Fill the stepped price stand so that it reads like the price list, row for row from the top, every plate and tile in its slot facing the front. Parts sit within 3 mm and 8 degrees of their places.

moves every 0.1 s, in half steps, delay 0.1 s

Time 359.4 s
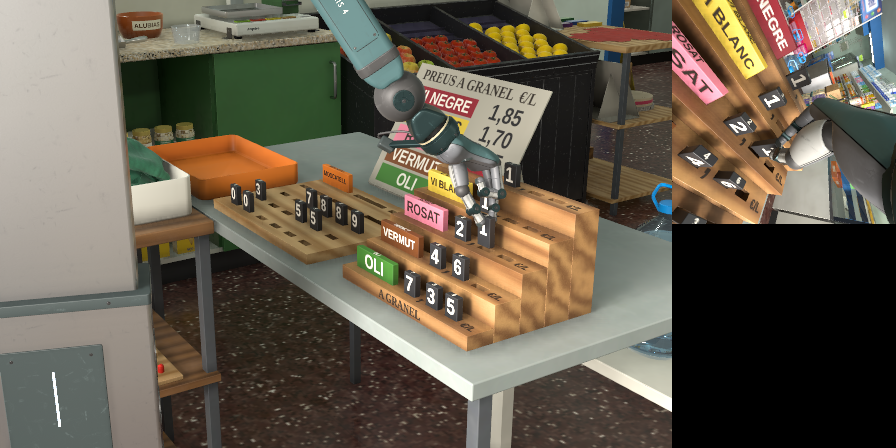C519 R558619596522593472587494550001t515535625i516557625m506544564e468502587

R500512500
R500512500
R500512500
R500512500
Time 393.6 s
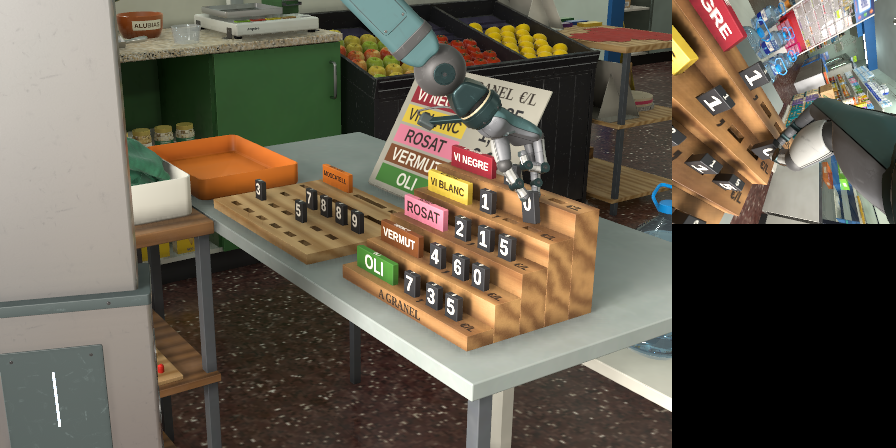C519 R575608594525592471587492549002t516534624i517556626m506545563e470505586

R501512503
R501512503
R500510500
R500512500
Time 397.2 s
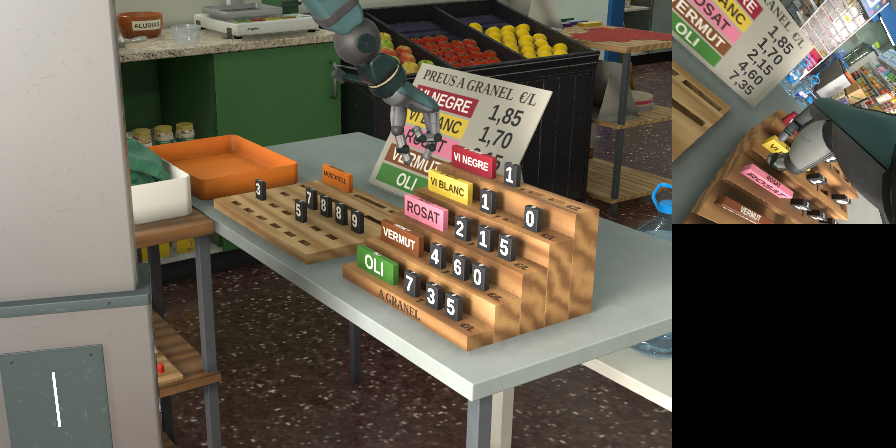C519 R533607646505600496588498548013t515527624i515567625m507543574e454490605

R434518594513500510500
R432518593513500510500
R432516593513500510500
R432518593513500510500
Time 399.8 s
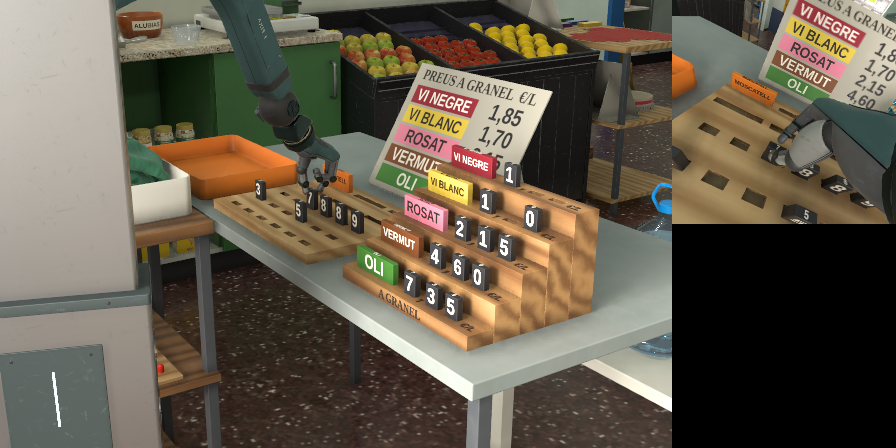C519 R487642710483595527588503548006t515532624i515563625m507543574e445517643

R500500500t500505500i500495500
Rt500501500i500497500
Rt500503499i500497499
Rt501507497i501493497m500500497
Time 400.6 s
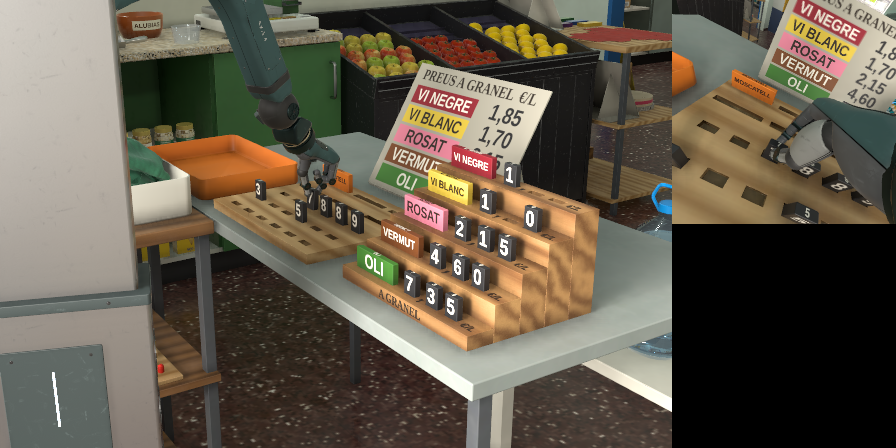C519 R487642709483595527588503548000t515536624i516558625m507543571e445517643

R511496485498500499500m500500497
R511500485498500499500
R511502485498500499500t500507498i501492498m500500497
R508506486498500499500
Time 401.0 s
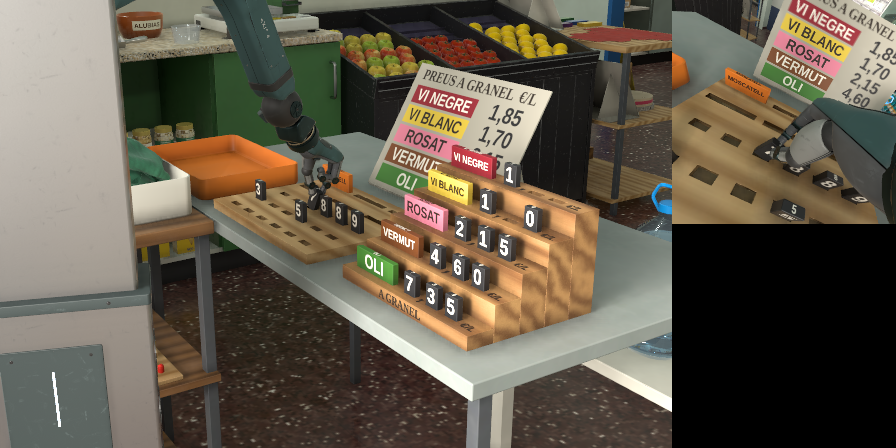C519 R490641706484595525588503547000t515537625i516559625m507543568e446516641

R505510489
R501504498m500501498
R498490504
R498472504
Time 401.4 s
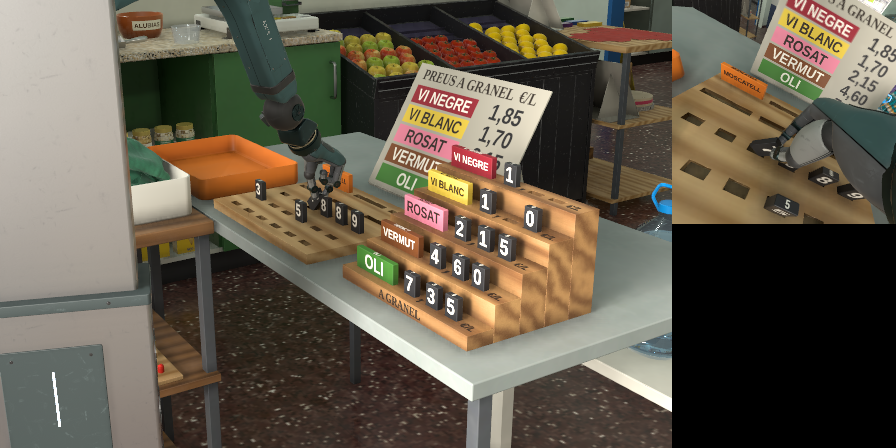C519 R491643704484596525588503547000t515536625i516559626m507543566e447516641

R501458498
R508436490499500497500
R515420480
R526412463495500496500
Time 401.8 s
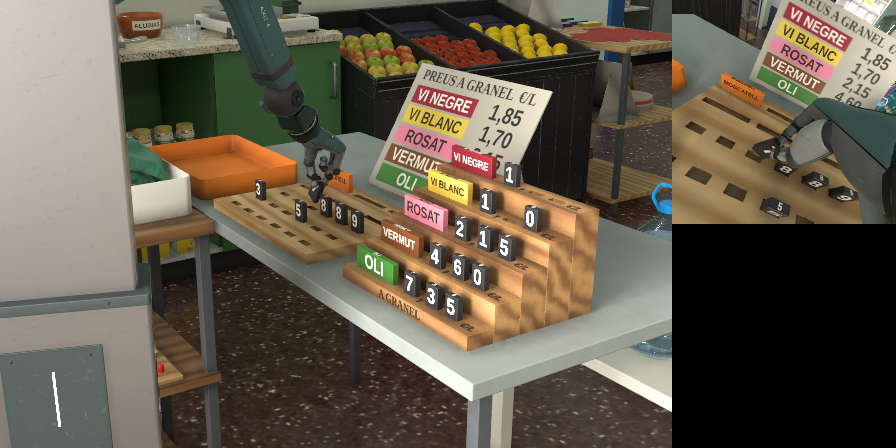C519 R491636705484596525588502547000t515536625i516559626m507544564e445510638

R538414449491500494500
R549428432490500494500
R558444422488500493500
R563458415489500491500
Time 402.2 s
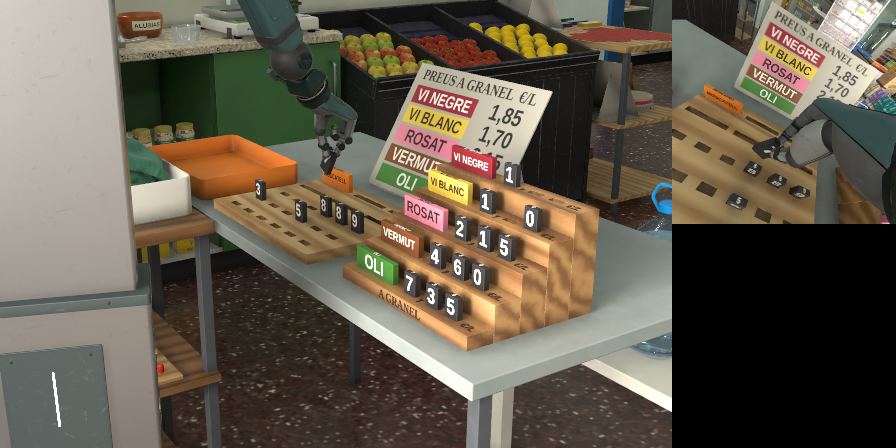C519 R499617694488597520588501547000t515536625i516559626m507544564e444496629

R566466412489500491500
R567470409487500490500
R567472409487500490500
R567472409487500488500
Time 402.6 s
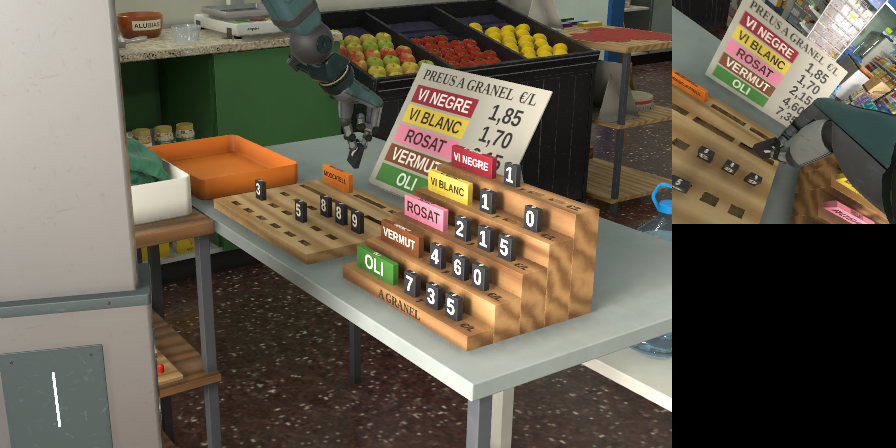C519 R512609676495599512588499547000t515536625i516559626m507544564e447490619

R568472407487502488500
R568470407487502490500
R568470407487500490500
R567472409487500488500
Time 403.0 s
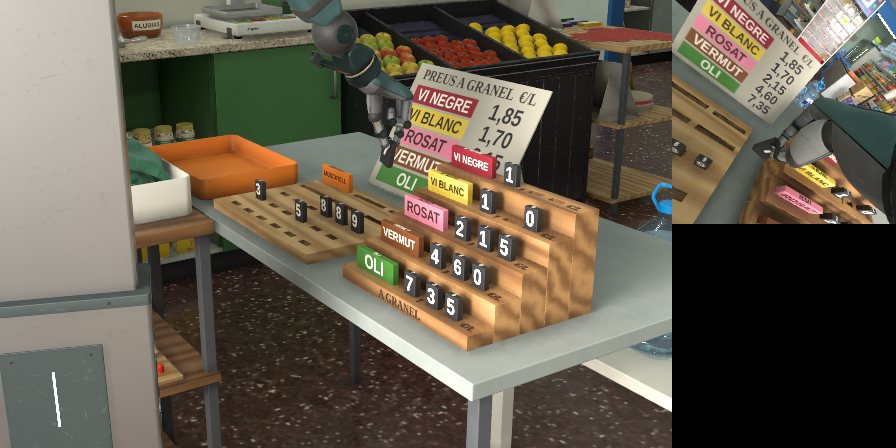C519 R526603657502600504588496547000t515536625i516559626m507544564e449487610

R567472409487500488500
R566472406487500490500
R566472406485500489500
R567472409485500489500
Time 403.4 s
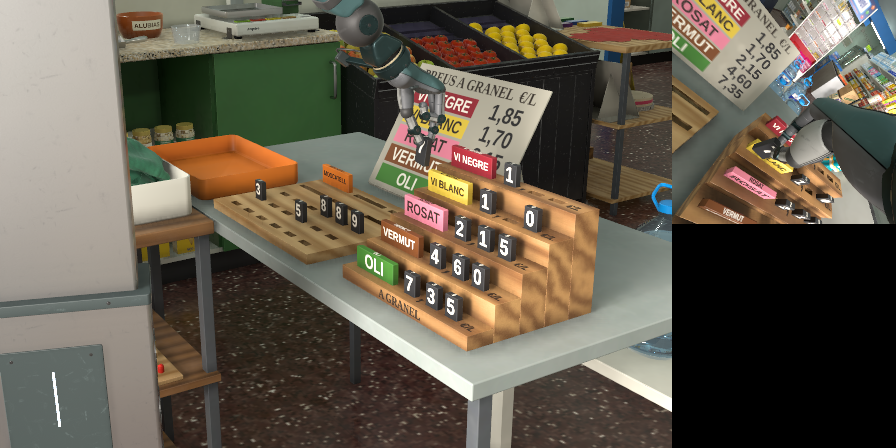C519 R540598638510599494588494547000t515536625i516559626m507544564e452485601

R567472409485500489500
R568478407487500490500
R568488407487500490500
R568514413486500492500
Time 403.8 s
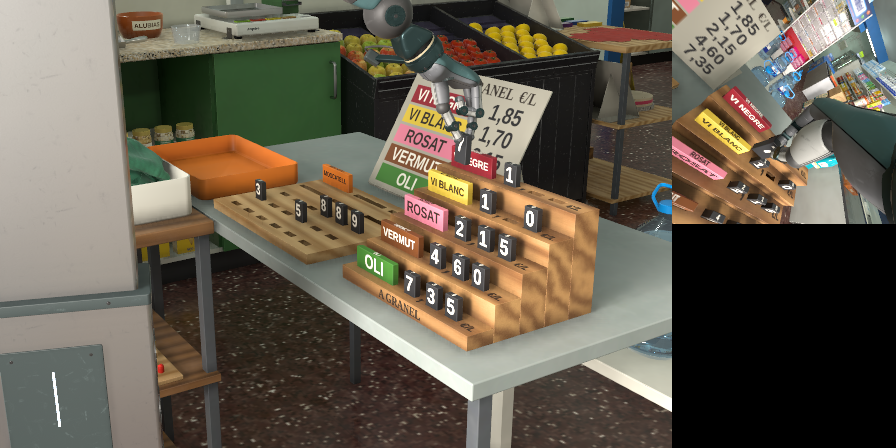C519 R554592620517597484587493548000t515536625i516559626m507544564e455486594

R563540424488500493500
R548562446491500494500
R532572470495500496500
R516564487
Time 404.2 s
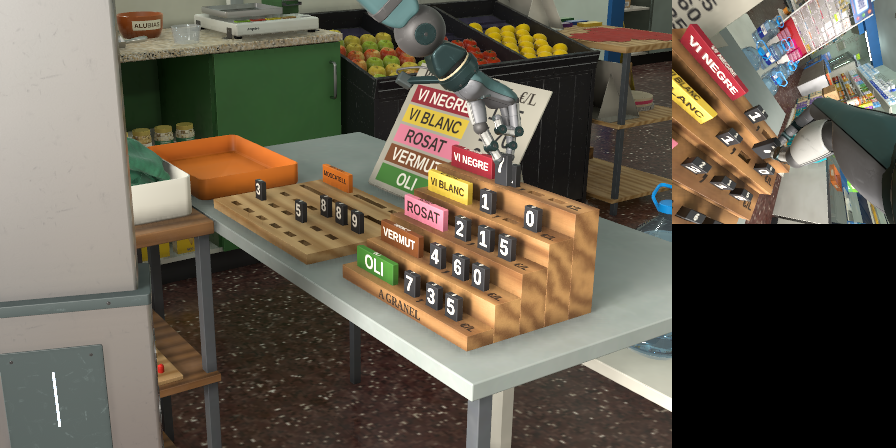C519 R565597605521595477587493548000t515536625i516559626m507544564e463495589

R508544497499500497500
R502522501
hold
hold
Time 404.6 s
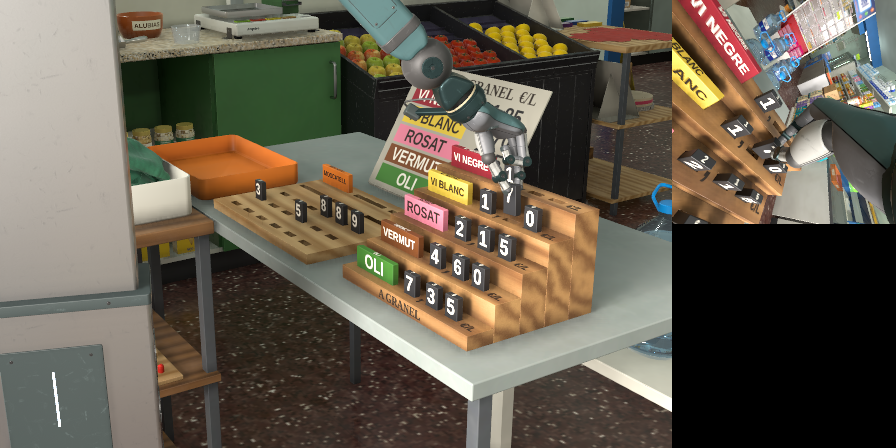C519 R569608603522594475587492549000t515536625i516559626m507544564e468502589

hold
hold
R497504501499498497500
R496508500498496495500
R495510502496496494500
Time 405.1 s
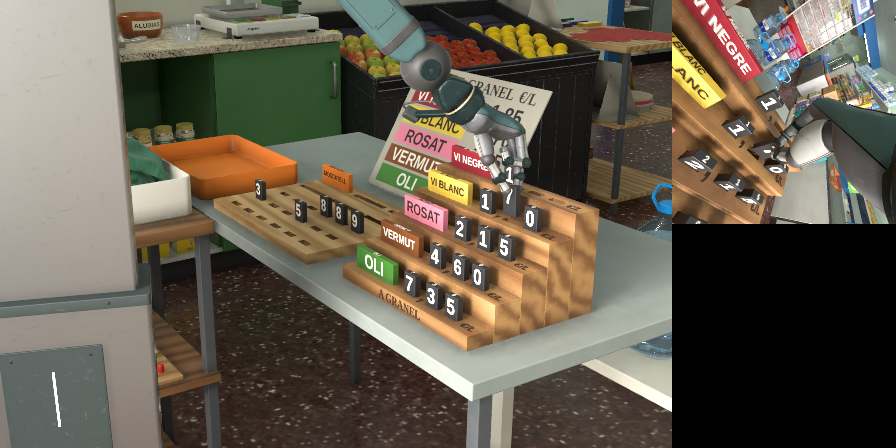C519 R569609603523594475587491549000t515536625i516559626m507544564e468502589

R497512501
R499512502
R500512500500500500500
R500510500
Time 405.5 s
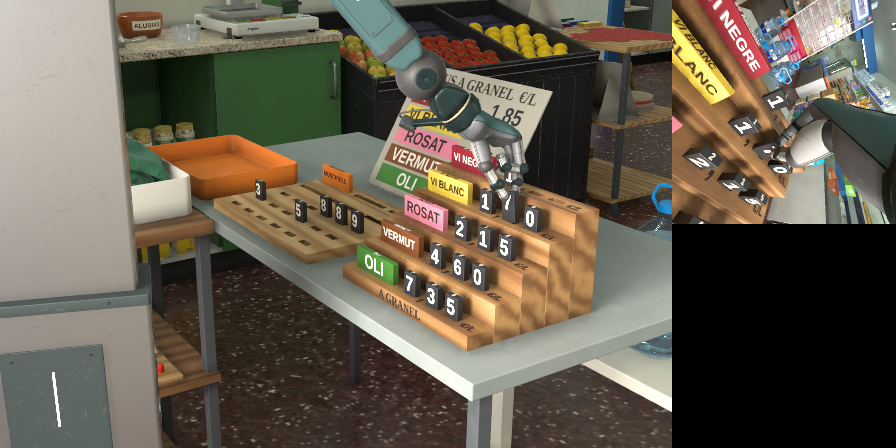C519 R568612603526593474586490551000t515536625i516559626m507544564e469503590

R502506496
R504504495498500499500
R504508495
R502512496
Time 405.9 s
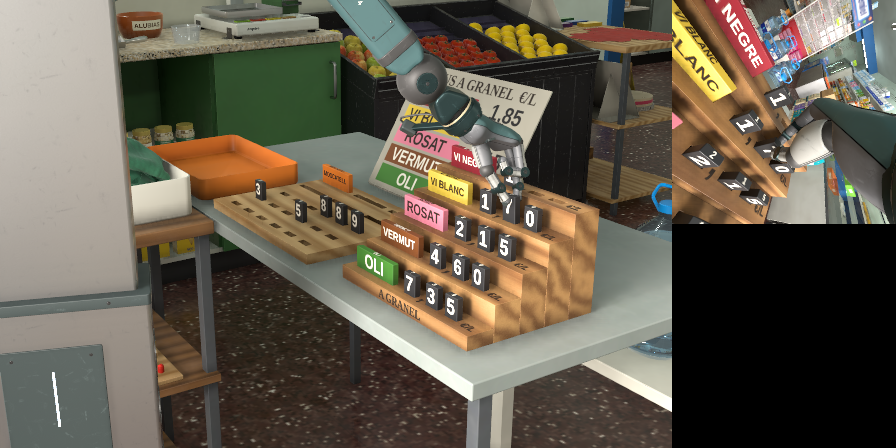C519 R569613603526593474585491551000t515536625i516559626m507544564e469504590

R501510498
R501506498
hold
hold
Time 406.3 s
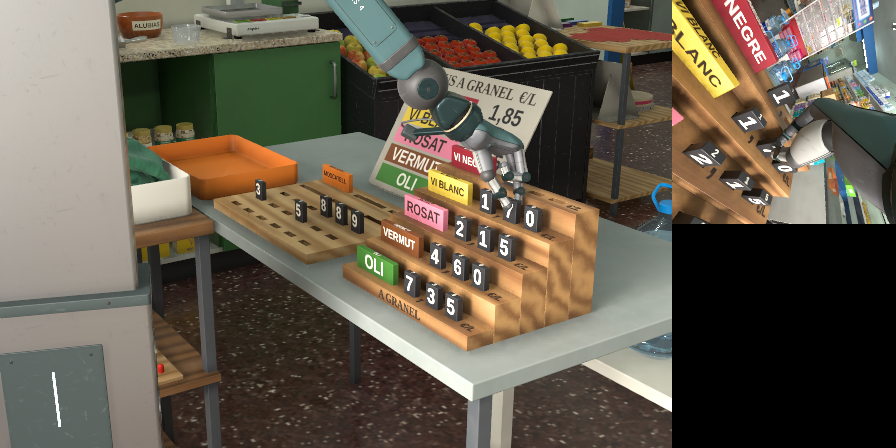C519 R569615602526593474585490551000t515537625i516559626m507544564e470506589

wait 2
R498500499t501505498i501495498m500500499
Rt500501500i500498500m500500499
R498500499t500499500i500501500m500500501
R496498498t500497500i500503500m500500501
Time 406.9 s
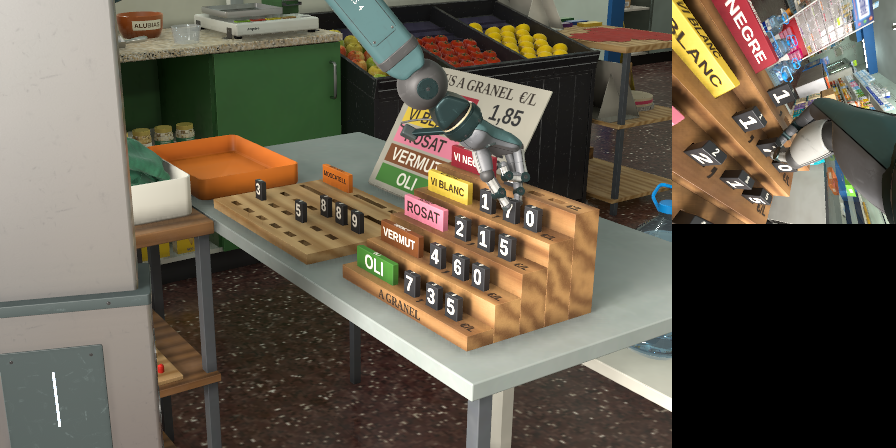C519 R569615602526593474585491551001t515536625i516559626m507544564e470505589

R496486498t500494500i499505500
R496470500t500490499i499509499m500499504
R488450504t500493500i499505500m499499505
R478434511502500501500m499500505
